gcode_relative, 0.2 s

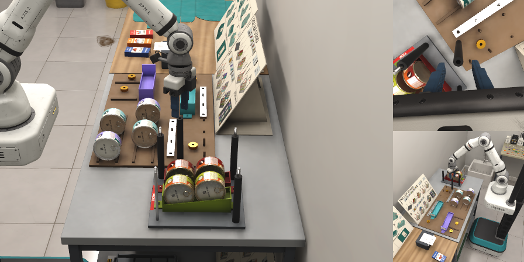R 570 17 190, -1 0 -100, 47 88 0, 45. Base. Camera 616 -1439 1044, 0 84 -54, 100 0 1

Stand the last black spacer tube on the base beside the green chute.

G91 G1 X0.0 Y0.1 Z-14.2 A-0.1 B-0.5 C0.1 S45.0
